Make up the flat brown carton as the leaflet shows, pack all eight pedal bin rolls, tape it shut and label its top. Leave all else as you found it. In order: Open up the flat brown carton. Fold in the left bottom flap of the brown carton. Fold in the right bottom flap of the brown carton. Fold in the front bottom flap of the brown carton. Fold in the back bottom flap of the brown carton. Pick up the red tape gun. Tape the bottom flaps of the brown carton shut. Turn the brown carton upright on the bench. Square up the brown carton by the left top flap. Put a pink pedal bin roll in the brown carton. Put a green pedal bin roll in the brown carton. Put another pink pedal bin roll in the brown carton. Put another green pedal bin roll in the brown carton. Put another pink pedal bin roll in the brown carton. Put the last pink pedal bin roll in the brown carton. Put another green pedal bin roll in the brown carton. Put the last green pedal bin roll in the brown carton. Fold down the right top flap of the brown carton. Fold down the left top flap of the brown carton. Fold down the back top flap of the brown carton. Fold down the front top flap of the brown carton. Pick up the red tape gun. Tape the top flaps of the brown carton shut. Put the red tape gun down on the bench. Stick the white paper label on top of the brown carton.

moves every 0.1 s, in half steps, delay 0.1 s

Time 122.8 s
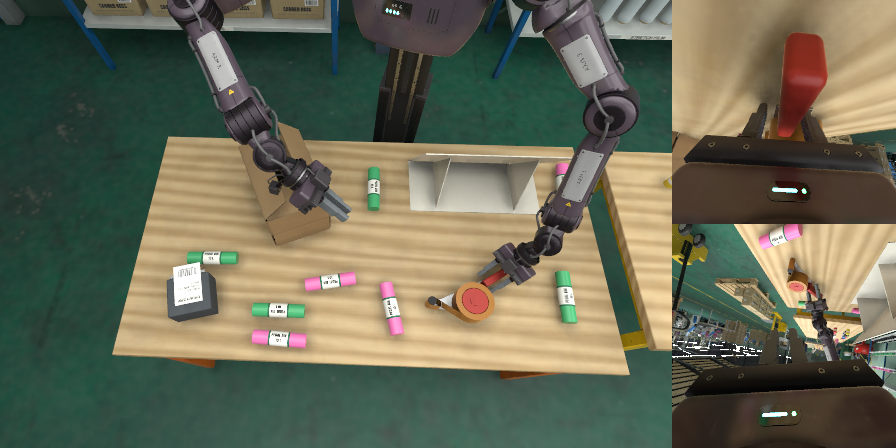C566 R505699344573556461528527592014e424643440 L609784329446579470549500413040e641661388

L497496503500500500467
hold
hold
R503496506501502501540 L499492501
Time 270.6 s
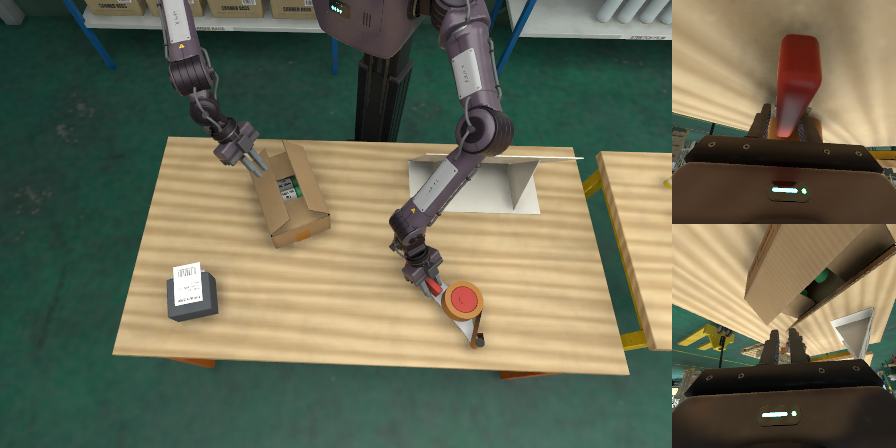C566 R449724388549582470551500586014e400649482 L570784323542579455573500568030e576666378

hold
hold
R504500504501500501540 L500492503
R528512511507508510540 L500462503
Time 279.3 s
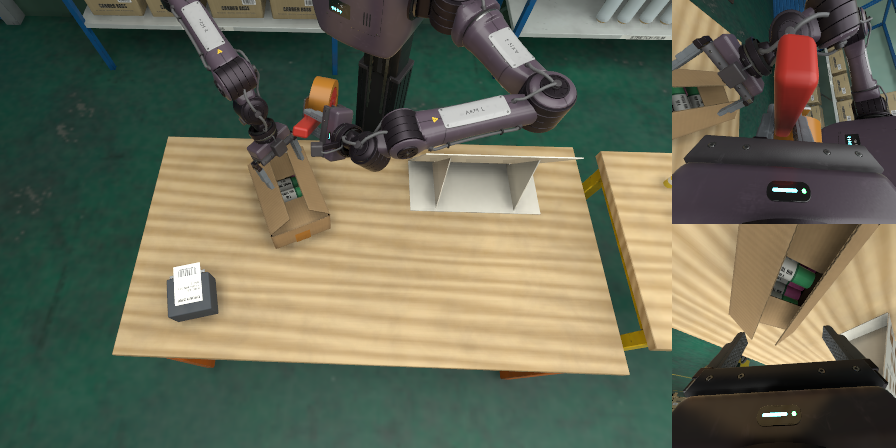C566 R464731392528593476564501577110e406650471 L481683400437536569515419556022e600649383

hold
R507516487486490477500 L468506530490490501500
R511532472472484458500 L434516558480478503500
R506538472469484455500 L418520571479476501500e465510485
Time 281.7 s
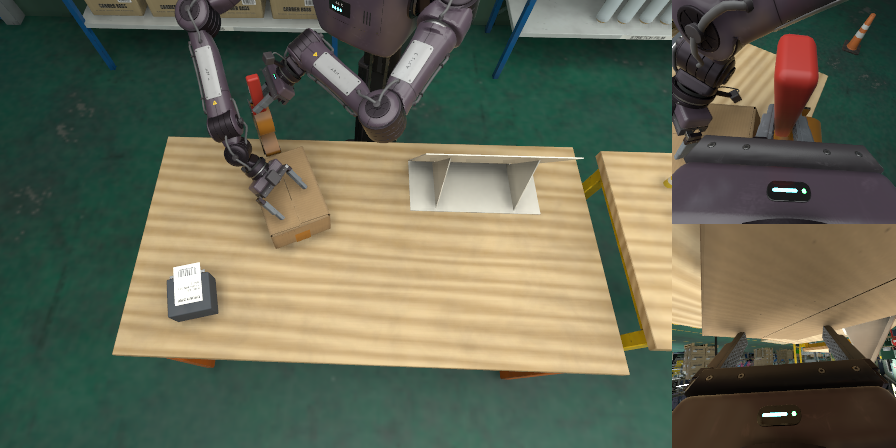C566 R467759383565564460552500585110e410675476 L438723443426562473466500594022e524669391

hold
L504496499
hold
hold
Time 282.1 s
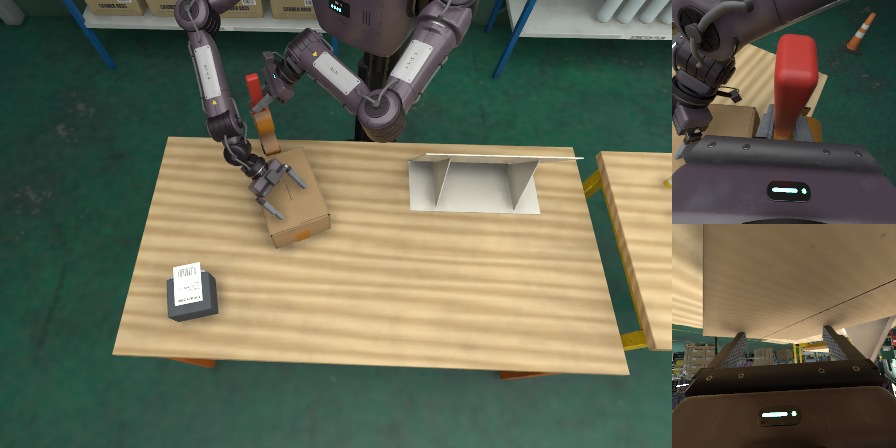C566 R466759383565564460552500585110e410675477 L438723443426562473466500594022e524670391

hold
L504508493499498501500
L507518487497498500500
L508520483496500499500
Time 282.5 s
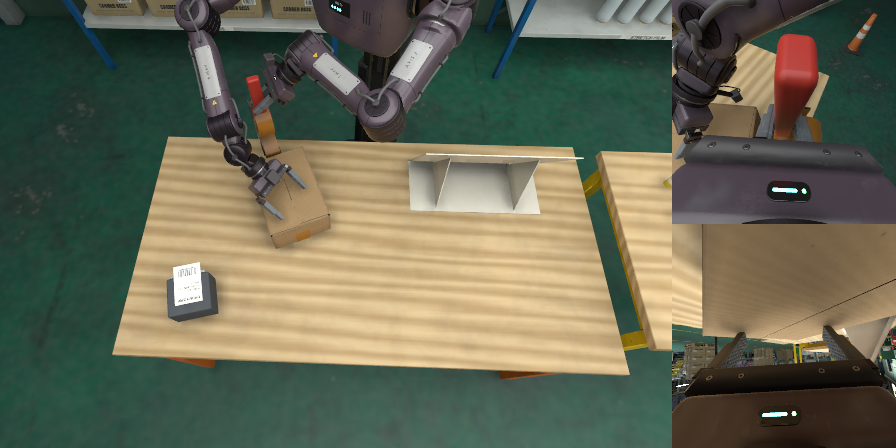C566 R466759383565564460552500585110e410675476 L438725442426561471465501594022e524669390

L508516483497500497500
L510508482499500499500
L511498480
L510494479
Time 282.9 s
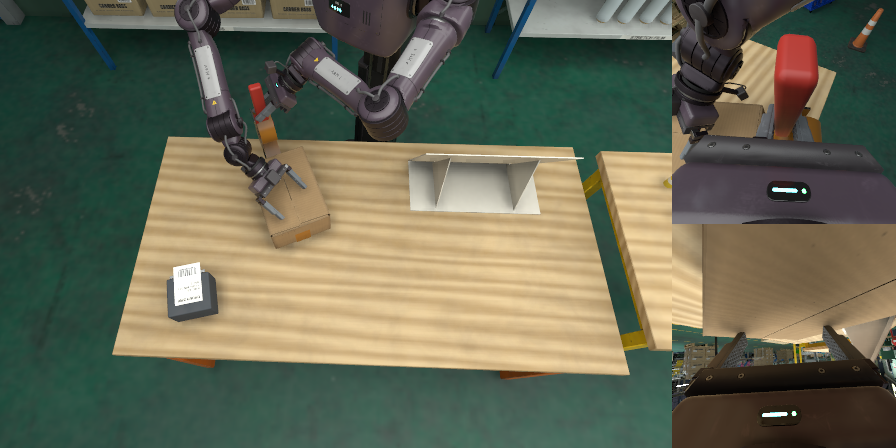C566 R466759383565564460552500585110e410675476 L440728439427561470465504594022e524665389

L510492479
L508492483
L507488487
L504482490
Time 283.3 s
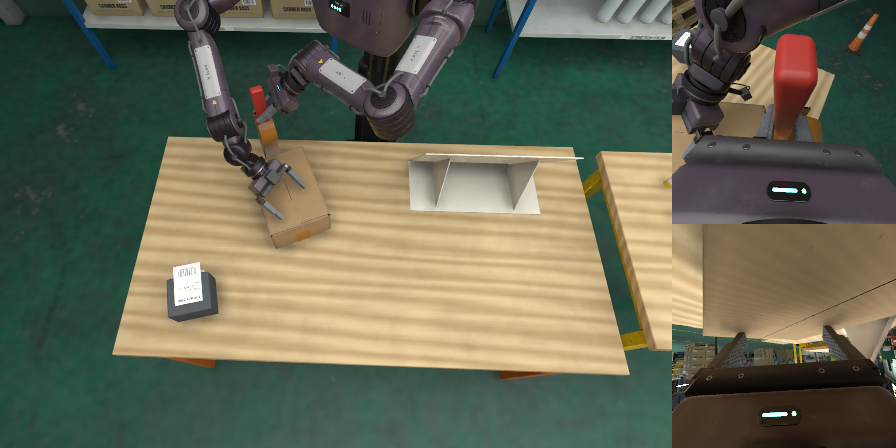C566 R466759384565564460552500585110e410675477 L441726437426561473465499594022e527660386

L504478490
L504474490
L504474490
L504476490
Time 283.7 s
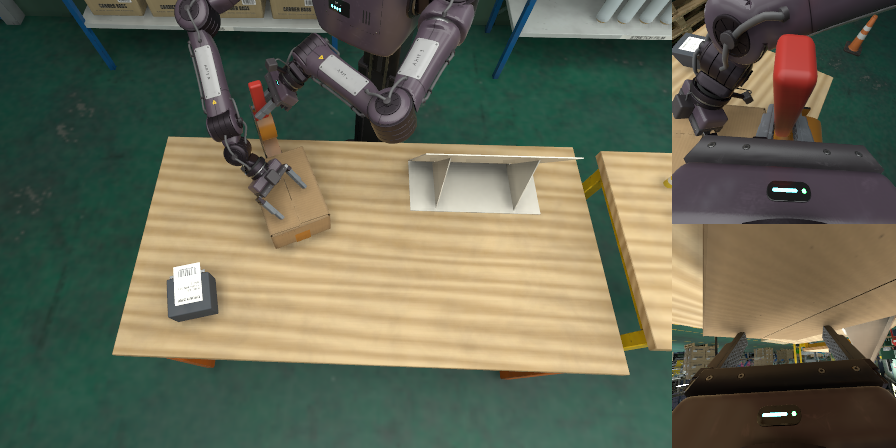C566 R466759384565564460552500585110e410675476 L441721437426562473465499594022e529663385

L504480490
L504482490
L504484490
L504490490
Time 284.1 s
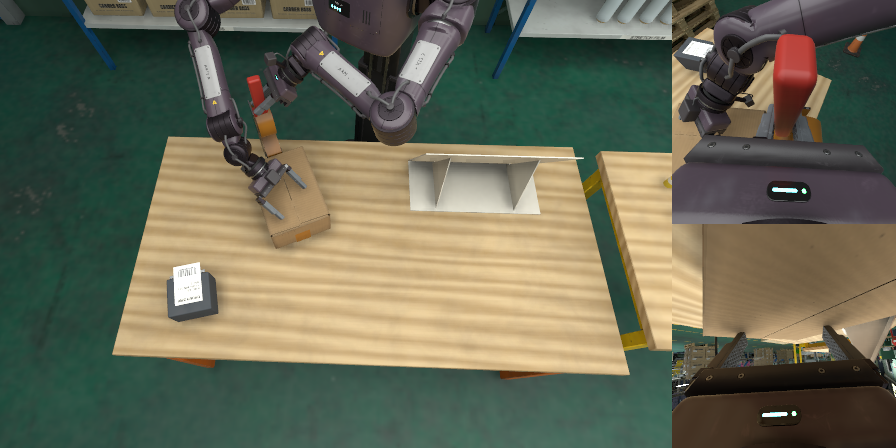C566 R466759384565564460552500585110e410675476 L441717436426562473465499594022e530667386

L504492490
L504492490
L504492490
L506490486496500499500
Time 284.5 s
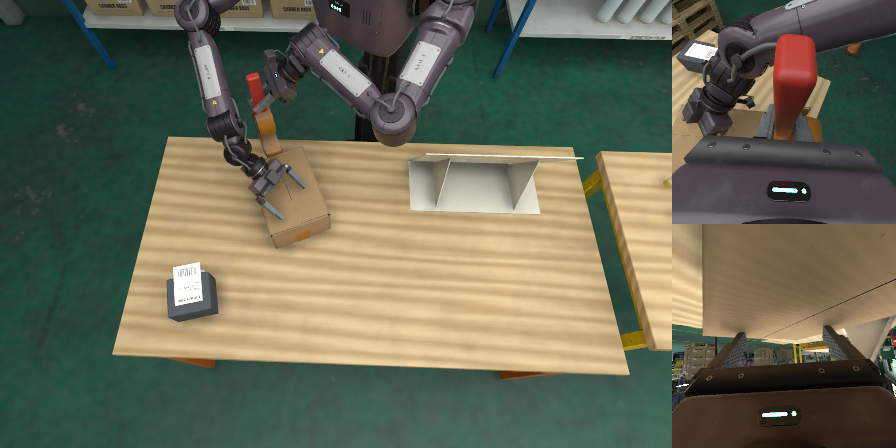C566 R466759384565564460552500585110e410675476 L441715436426561472465500594022e530668386

L508484480500500500500
L508478480501500501500
L508478483504500501500
L508484483508500503500
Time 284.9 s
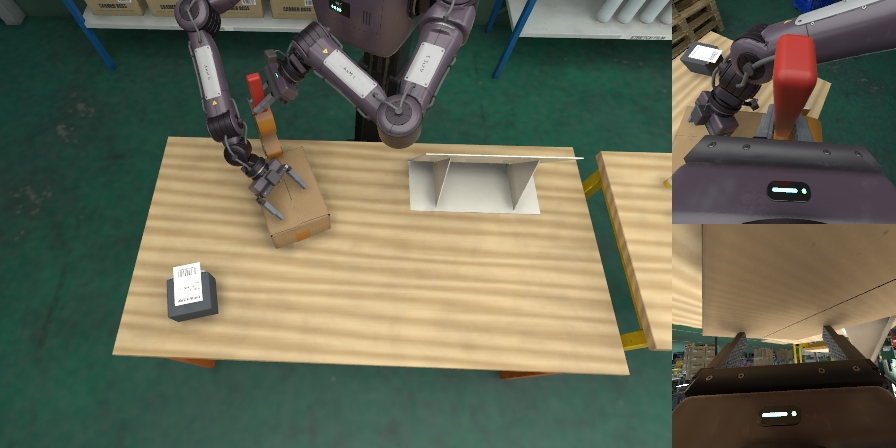C566 R467759383565564460552500585110e410675476 L442712433426562473465498594022e533667385

L510490482511500506500
L513496479511500506500
L511500477510500504500
L510504479510500504500
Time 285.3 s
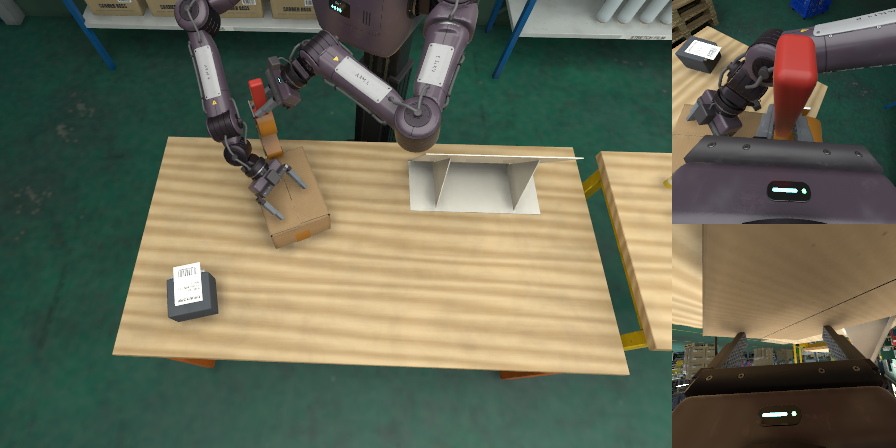C566 R466759383565564460552500585110e410675476 L444711428424561478465490593022e541664380

L510506482507500504500
L507504487504500501500
L504502496
hold
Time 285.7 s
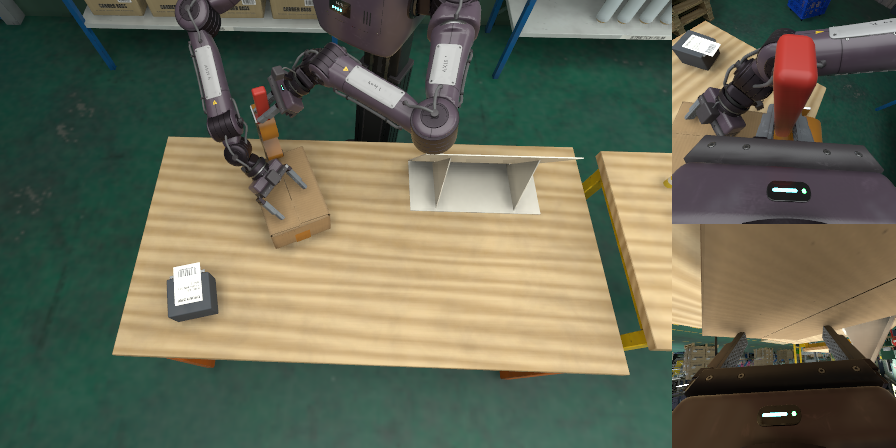C566 R467759383565565460552500585110e410675477 L445711425423561481465485592022e549661377

hold
R493498507504500507460
R483478511504494507460 L503502500501500501500
R459474524503478508460
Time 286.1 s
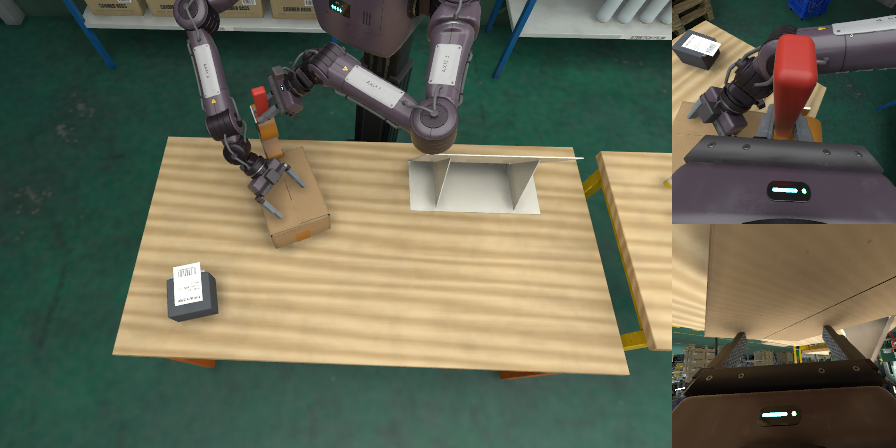C566 R465758385564567462551500586110e409674477 L445711425423561481465485592022e549661377

R431488541503462511500e494446475
R417498550504454513500
R420502547506456511461 L501502501
R449522531504472507500 L504502493503500500500
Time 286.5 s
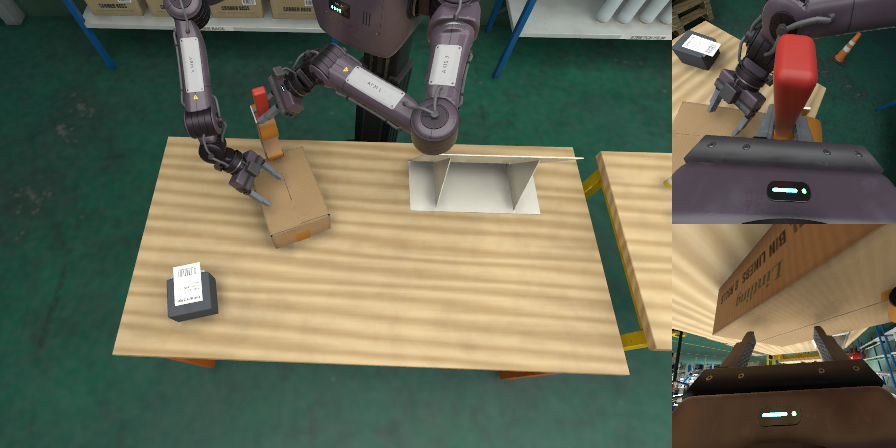C566 R450756393566573482525501597077e407664473 L445711425423561481465485592022e549661377

R482540513501488504500 L507502484504500501500
R499530504 L511504480504500501500
R500524503 L511504477506500503500e534490494
L514504463510500504500e551486494
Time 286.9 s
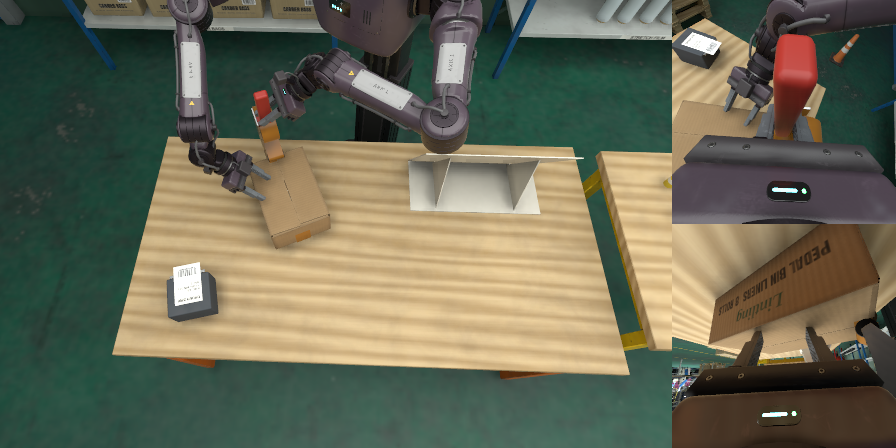C566 R445759396567574489516501599061e410662468 L446711422422560483466481592022e554660376

L517506449513500504500
L520506443513500504500
L521508445511500506500
L520508446511500506500
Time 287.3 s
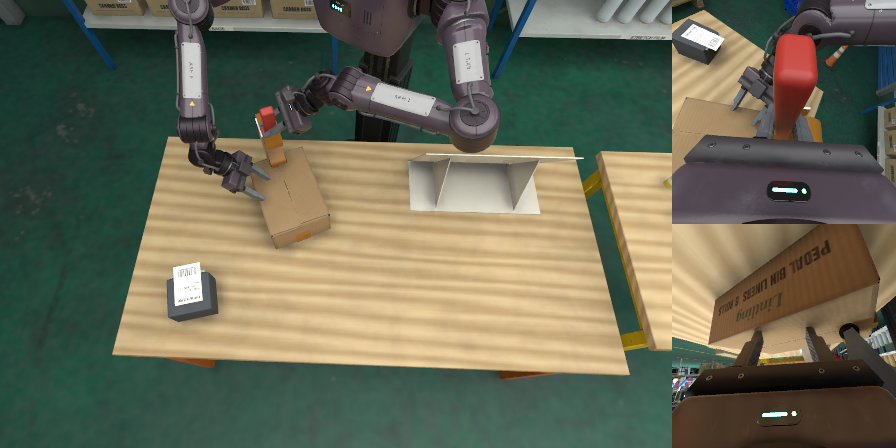C566 R445759396567573489516500599061e411663467 L450712412420559489467470589022e567658375

L520510443511498503500
L520510443510498504500
L520510443510500504500
L521512445508500503500
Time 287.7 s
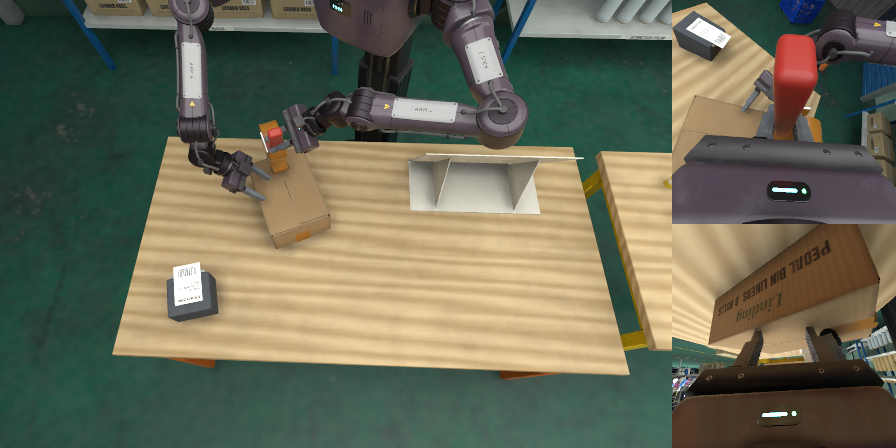C566 R445759396567573489516500599061e411663467 L455713401417556495468459586022e581657377

L520512443508500503500
L520512446508500503500
L520512443508498503500
L518514445508498503500
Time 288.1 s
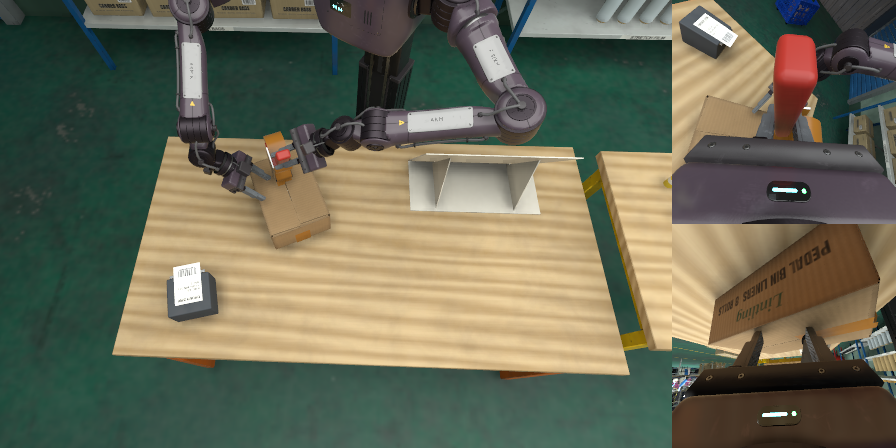C566 R445759396567573489516500599061e411663467 L459714389415553501470450581022e589657379

L520514446507500501500
L521514445507500501500e513492504
L520514443507500501500
L518514445506498503500
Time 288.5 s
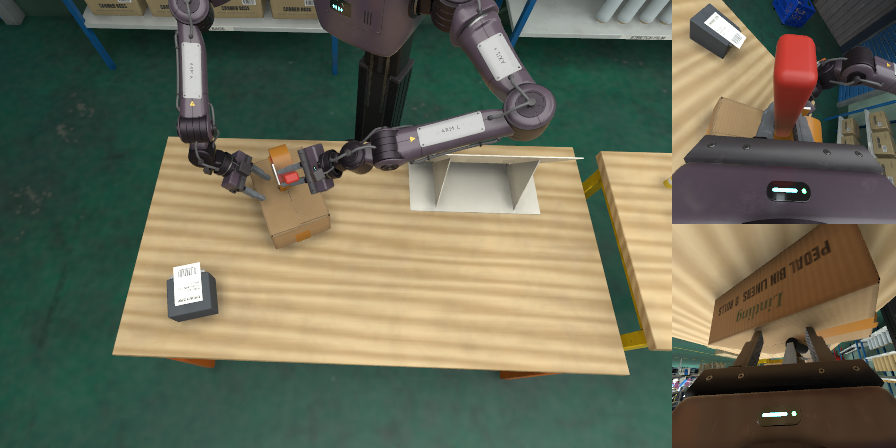C566 R445759396567573489516500599061e411663467 L463716377413550506472442576022e594657381

L520514446506498503500
L520516446506500500500
L520516443506500500500
L518516445504498501500
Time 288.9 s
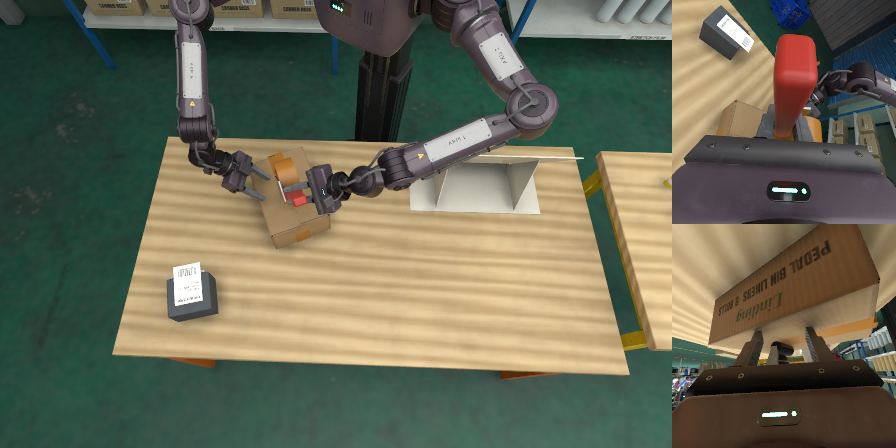C566 R445759396567573489516500599061e411663467 L468718366412546510474434571022e596657382

L520516446504498501500
L520516446506500500500
L518516445504500501500
L518516445503498500500
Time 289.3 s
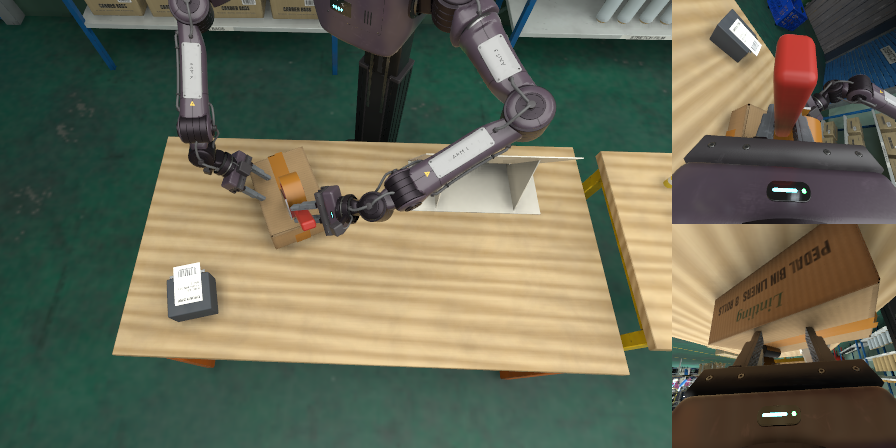C566 R445759396567573489516500599061e411663467 L472720354410542514476428565022e595658382

L520518446503498500500
L520518446503500500500
L518518448503500500500
L514516455500498500500
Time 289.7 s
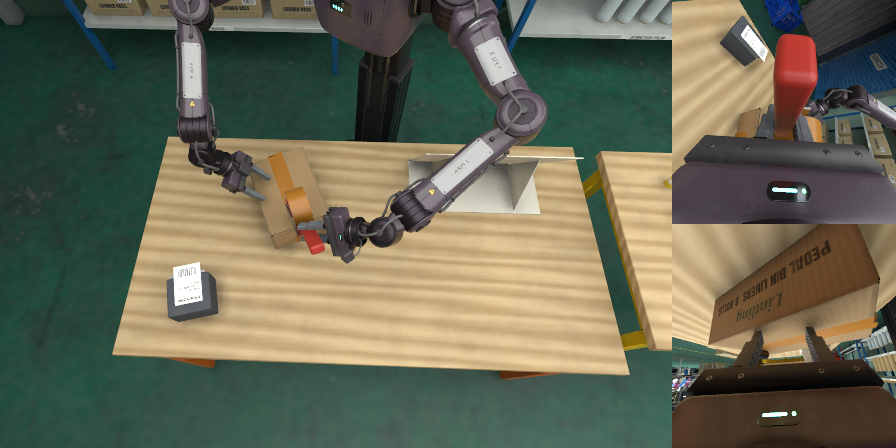C566 R445759396567573489516500599061e411663467 L476723343409539517478423560022e592661381

L511512463499498499500
L508500475497500497500
L507490479499500499500
L506496477
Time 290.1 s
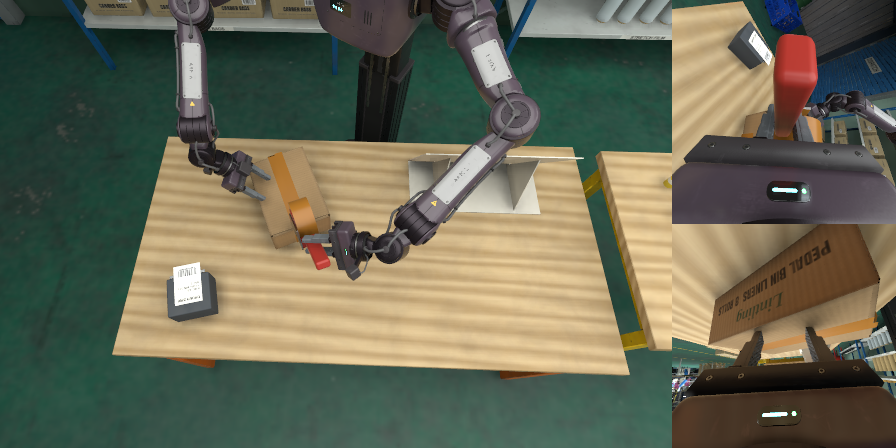C566 R445759396567573489516500599061e410663467 L479723336409538518479421558022e589662380

L506504475506500503500
L506510475510500504500
L506516477508498503500
L504522484508498503500
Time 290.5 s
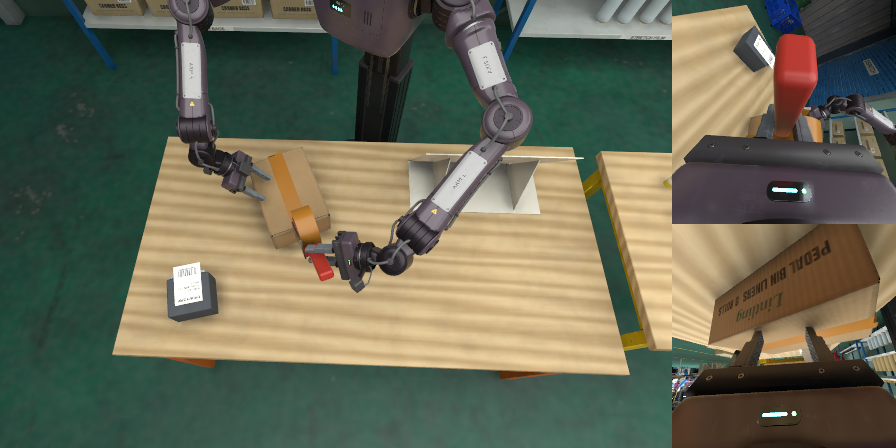C566 R445759396567573489516500599061e410663468 L481725330409536519479419555022e586663379

L504526490510500504500
L501530493510500504500
L500526494507500504500
L499516501
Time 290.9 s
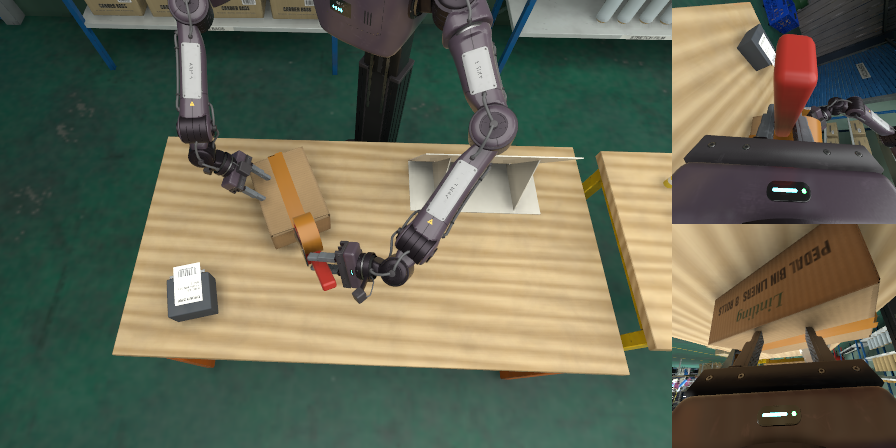C566 R445759396567573489516500599061e410663468 L482732328408533520481416551022e581668379

L494504511
L493496518503500500500
L493492521
L492490523
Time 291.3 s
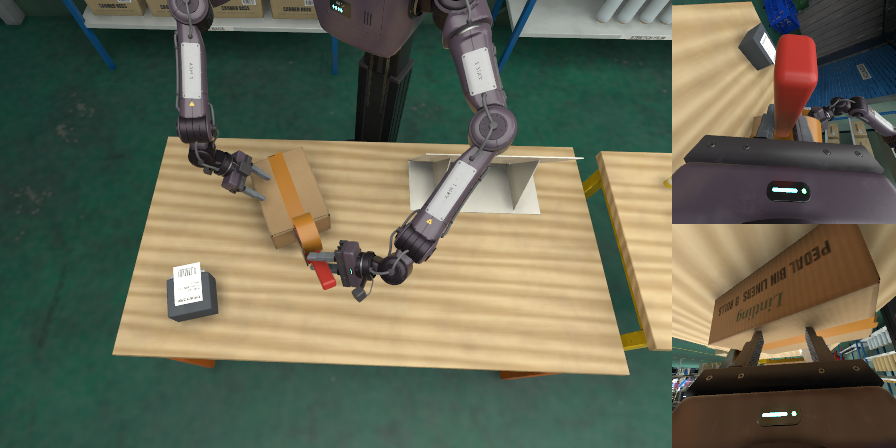C566 R445759396567573489516500599061e410663468 L482733329408534519480417552022e581669380

R501524501500500503500 L490492521
L489496520
L489502517
L490508516513504504500
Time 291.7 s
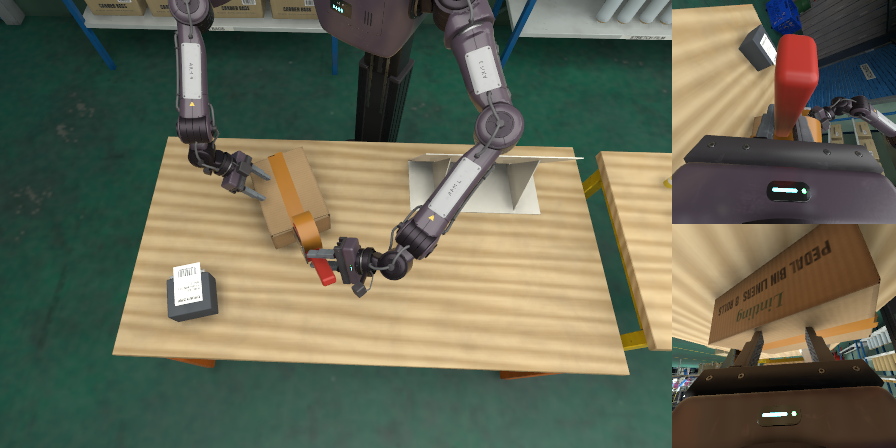C566 R445759396567573489516500599061e410663468 L481732330408535518479418553022e583668380

L490514518
L489512520
hold
hold
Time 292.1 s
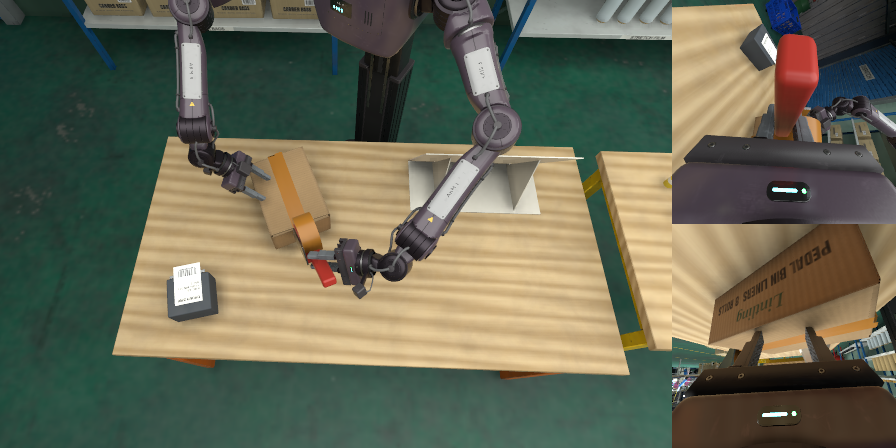C566 R445759396567573489516500599061e410663468 L482733330408534517480418553022e583669380

L490510516
L490520516
L490524516
L492524517
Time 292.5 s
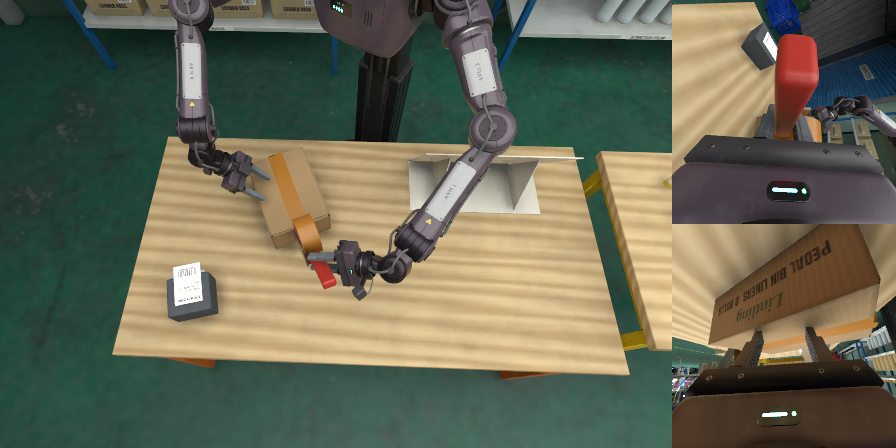C566 R445759396567573489516500599061e410663468 L481736330408534518480417552022e581670380

L492524517
L490520518508504503500
L487504524501504499500
L486488531491504494500
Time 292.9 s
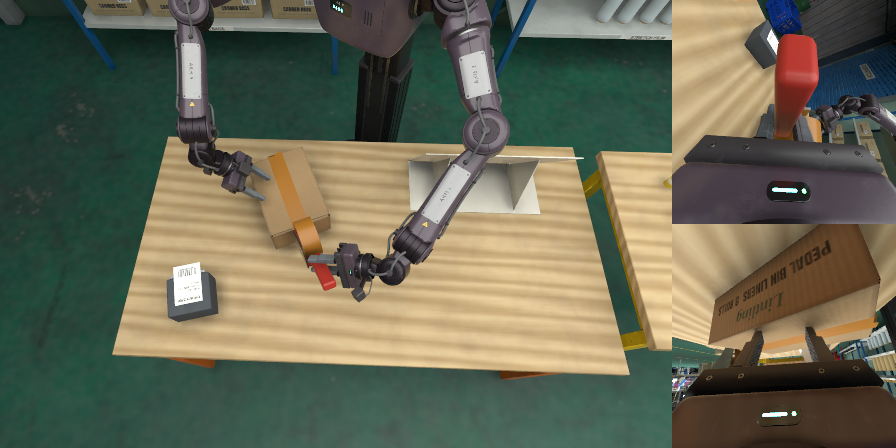C566 R445759396567573489516500599061e410663468 L481740330408535517479418554022e579673381

L485478533489504494500
L487478530489504494500
L486476531486504494500
L486476534486502494500
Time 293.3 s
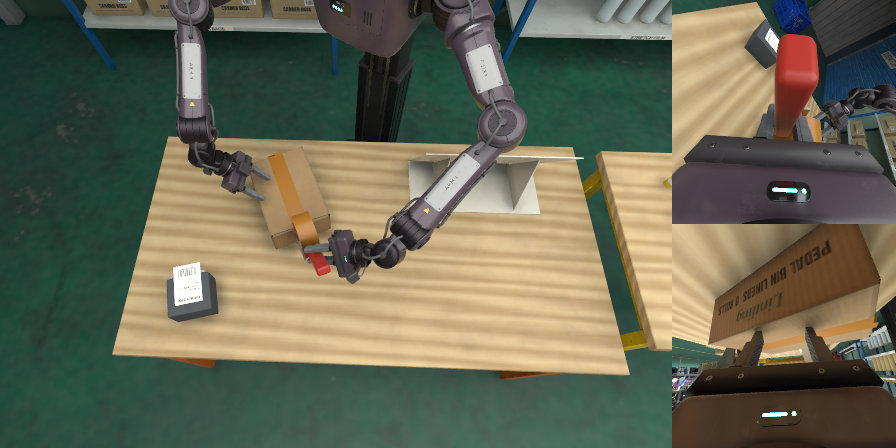C566 R445759396568573489516500599061e410663467 L479736336411543512475429566022e585666380

L486474534486502494500
L486476534487502496500e513476499
L490484527496502499500
L493492518504502501500
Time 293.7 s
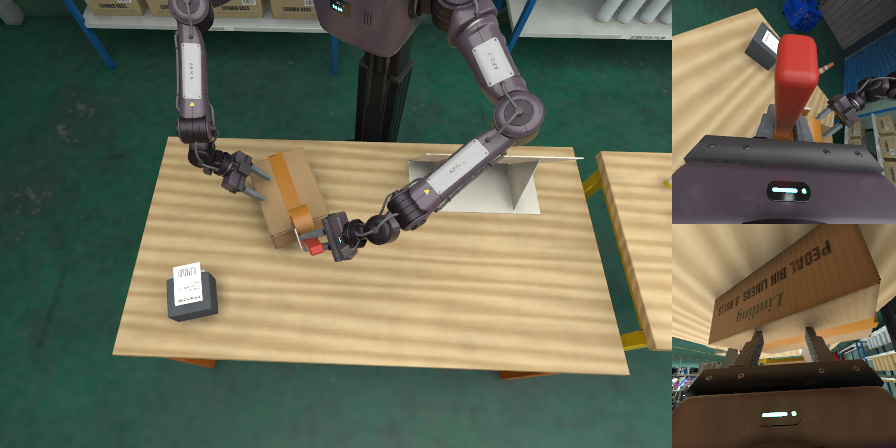C566 R445759396567573489516500599061e411663467 L477732342414550504470442576022e591660380

L493496516506502503500
L492496517
hold
L494498509
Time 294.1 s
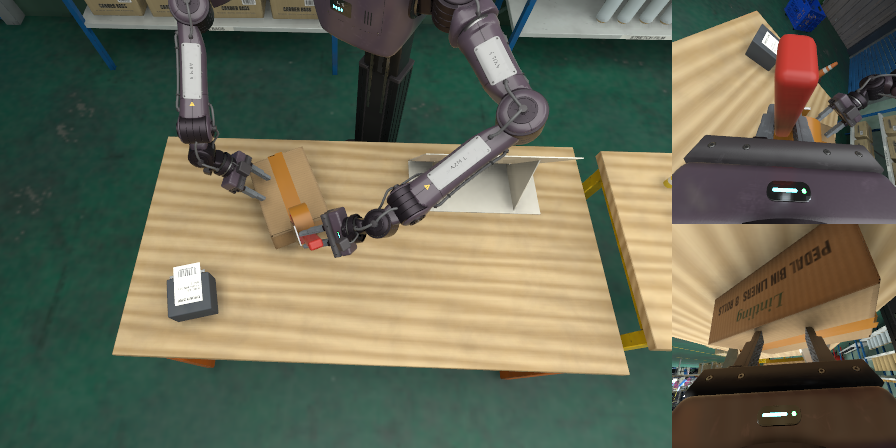C566 R445759396567573489516500599061e410663467 L477731343414551502469445578022e592659381

L500496492
L507492473
L514490458
L517492455
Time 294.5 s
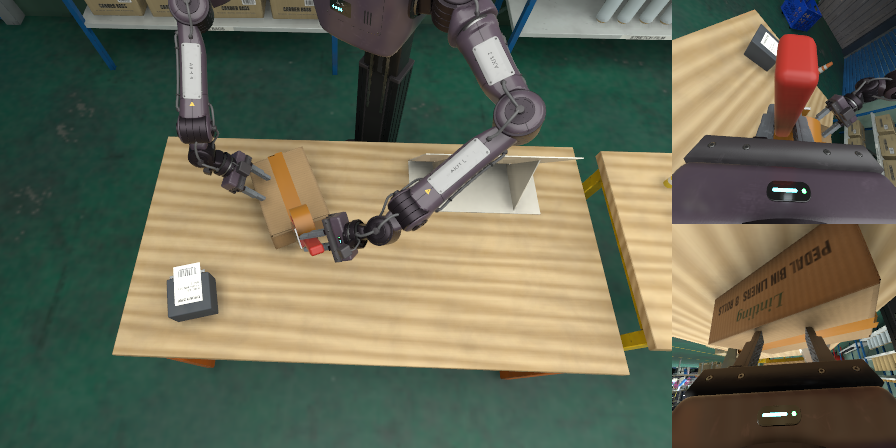C566 R445759396568573489515500599061e411663467 L478730339413550506471441576022e591659380

L510494473
hold
hold
hold
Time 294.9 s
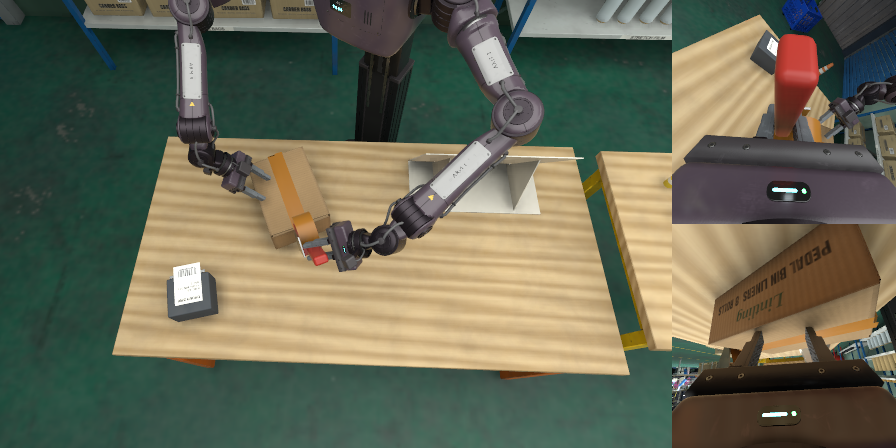C566 R445759396567573489515500599061e411663467 L480730334413549506471441576022e590659380

hold
hold
L499500499
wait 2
L497498500
hold
R503520503 L500494497
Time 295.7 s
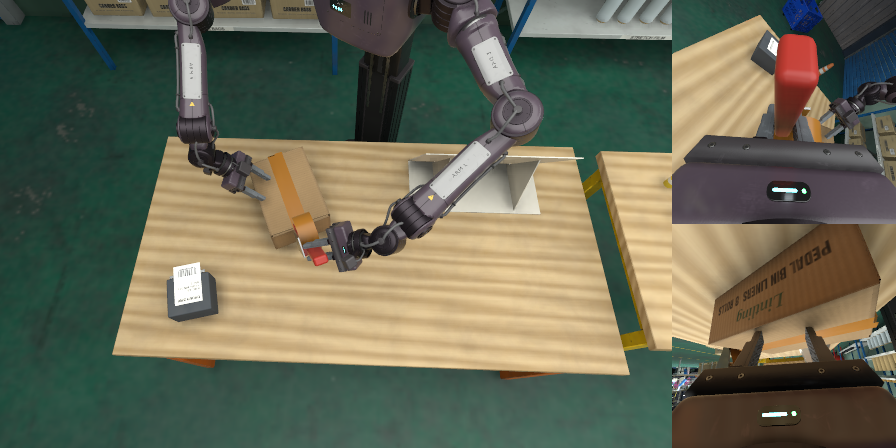C566 R445759396567573489515500599060e411663467 L479730334413549505471441576022e589659380

R503500503 L507470482
R503472503 L518448465506498500500
R503436503 L540448469524484499500
R501414507 L561466487542470497500
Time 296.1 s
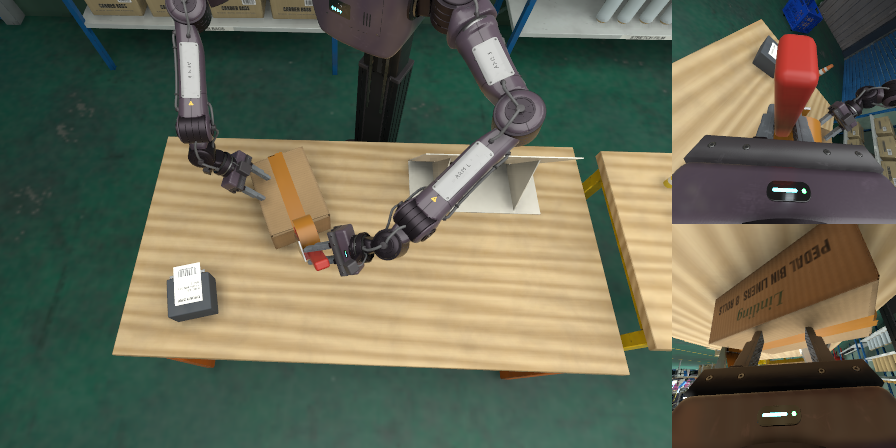C566 R445757395567574490516500599060e409661469 L481725329414550506470440574022e590656379

R503420508 L574494500551462494500
R503440506 L574520505555458493500
R500468503 L569538504555458493500
L566544501554458494500
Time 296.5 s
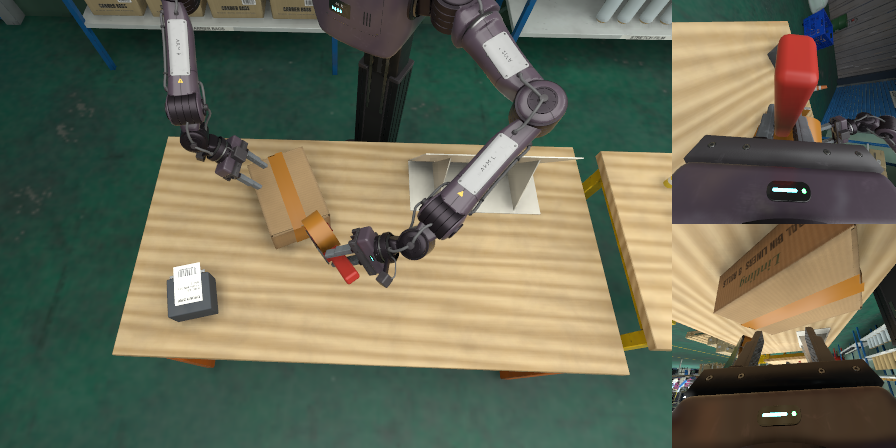C566 R445741396566574489516501599060e404652474 L496723327415552501452421537022e601655384

L564546501554458494500
L564544504554458494500
L564544507552456496500
L566544507552454496500
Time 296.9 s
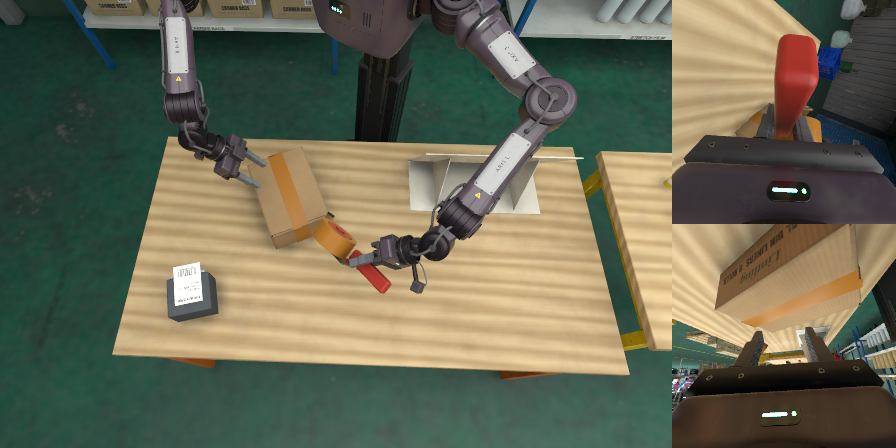C566 R445740395566574489516500599060e404652474 L511734326418558496443419486022e607658389

L565544505552454496500
L564546504549454496500
L564546504549454496500
L564546504549452496500
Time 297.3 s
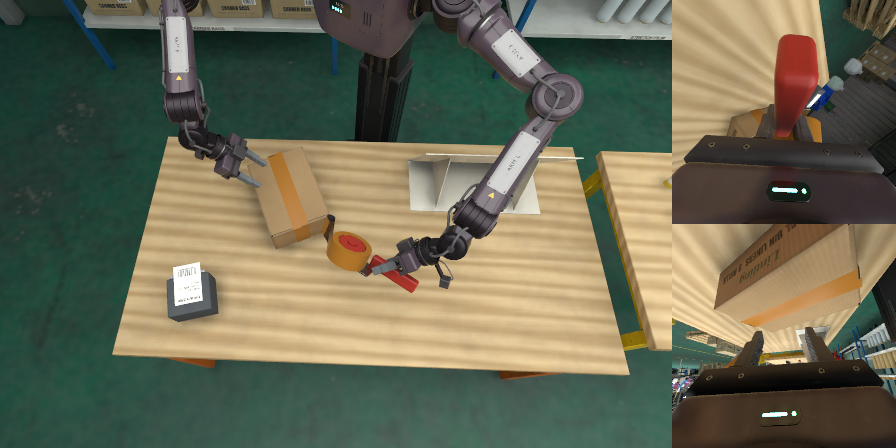C566 R445740396566574489516500599060e404652474 L525745327424564490455437437022e612659392

L562548505547450496500e501504501
L564550507545450497500
R500498503 L561548504544450498500
L559552505544448496500
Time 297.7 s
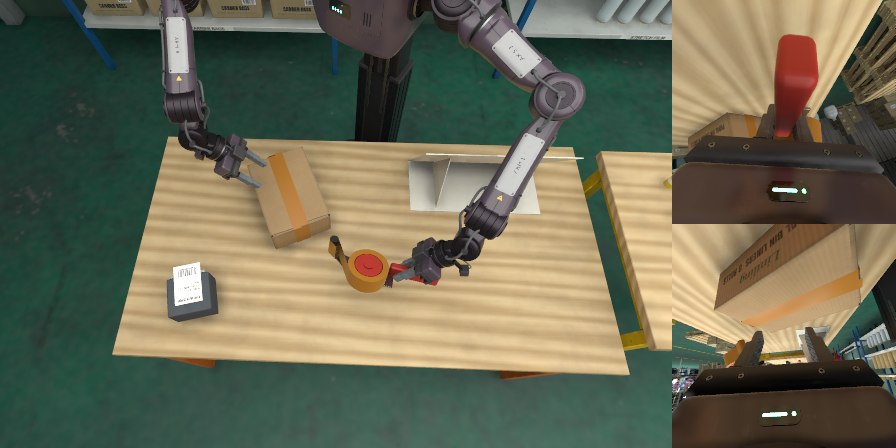C566 R445740396566574489516500599060e404652474 L540756327431571487484467407022e614660394

L555550504541450496500
L548546506534454497500
L527524504518472501500
L507504504
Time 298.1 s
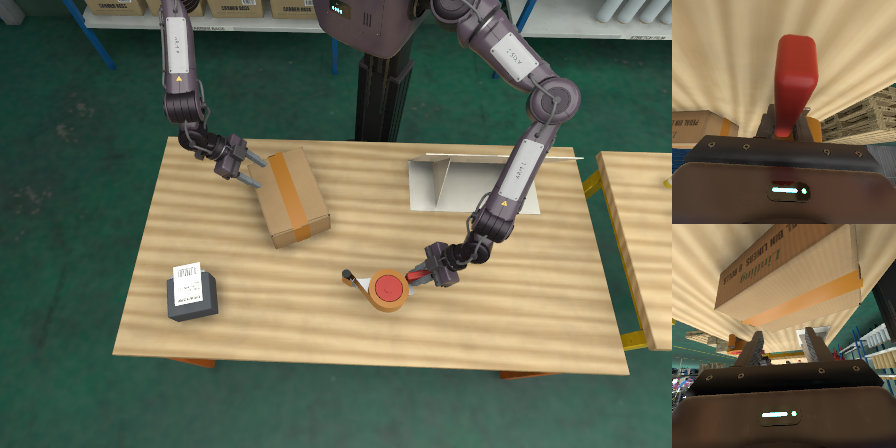C566 R445740395566574489516500599060e404652474 L552769327440579485521498402022e613663395

hold
hold
hold
hold
